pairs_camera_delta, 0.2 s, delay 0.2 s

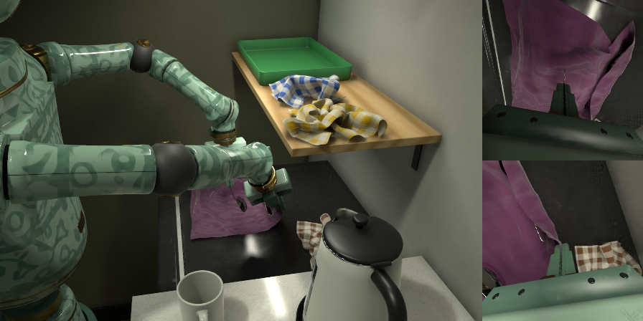R 103 121 1072, 37 57 73, 92 -34 -20, 2. L -35 60 1164, 8 94 33, 98 -14 17, 1. Base. Camera 679, -1 -87 -48

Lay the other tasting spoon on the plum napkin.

R: position x=+3 y=-1 z=+0 rotation rx=+0.0 ry=+0.1 rz=+0.0 grip=-2 | L: position x=+41 y=+4 z=+32 rotation rx=+0.0 ry=+1.1 rz=-0.2 grip=-1 | base forward=+0 left=+0 turn_left=+0.0
